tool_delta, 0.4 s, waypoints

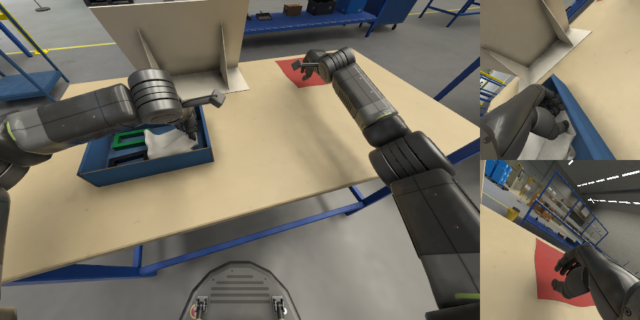R 262 332 659, 2 87 50, 4 -50 87, 15, tips 15 32 124, 21 62 125, 4 62 126, -12 63 122, -27 65 109. L -144 354 350, 0 100 2, 17 2 -98, 21, tips 15 -29 124, 21 -65 125, 4 -64 125, -12 -66 121, -28 -68 109. Base. Head 0 39. Camera 373, 0 82 57, 100 0 0

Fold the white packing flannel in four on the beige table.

R500500499500500500501t500500500i500500500m500500500r500500500l500500500 L500500503500500500486t500493500i500507500m500509500r500507500l500510500 B500500500
